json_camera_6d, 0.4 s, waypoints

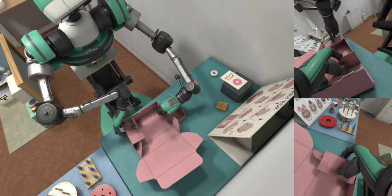R -90 163 907, 46 64 62, -80 59 -2, 38, tips 17 21 124, 24 73 125, 6 75 124, -10 41 61, -22 40 55. L 83 77 984, -20 55 81, 88 -27 40, 0, tips 19 -41 122, 26 -53 126, 9 -53 126, -10 -43 56, -22 -42 51. Camera 1633, -17 -55 -82
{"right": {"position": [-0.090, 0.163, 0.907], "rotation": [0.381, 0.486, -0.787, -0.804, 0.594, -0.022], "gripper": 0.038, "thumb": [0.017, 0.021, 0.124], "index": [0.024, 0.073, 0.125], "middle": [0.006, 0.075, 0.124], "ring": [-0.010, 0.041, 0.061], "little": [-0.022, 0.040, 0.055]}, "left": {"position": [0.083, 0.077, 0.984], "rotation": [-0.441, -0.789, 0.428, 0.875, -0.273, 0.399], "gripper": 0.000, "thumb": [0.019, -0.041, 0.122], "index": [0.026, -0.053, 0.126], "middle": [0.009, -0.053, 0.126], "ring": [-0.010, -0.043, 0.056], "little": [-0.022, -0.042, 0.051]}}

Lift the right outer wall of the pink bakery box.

{"right": {"position": [-0.083, 0.175, 0.903], "rotation": [0.433, 0.459, -0.776, -0.788, 0.611, -0.078], "gripper": 0.023, "thumb": [0.017, 0.041, 0.119], "index": [0.023, 0.062, 0.123], "middle": [0.006, 0.069, 0.123], "ring": [-0.010, 0.042, 0.059], "little": [-0.022, 0.041, 0.054]}, "left": {"position": [0.083, 0.077, 0.989], "rotation": [-0.486, -0.768, 0.418, 0.847, -0.296, 0.441], "gripper": 0.000, "thumb": [0.018, -0.064, 0.112], "index": [0.020, -0.036, 0.119], "middle": [0.005, -0.038, 0.117], "ring": [-0.010, -0.043, 0.056], "little": [-0.022, -0.042, 0.051]}}
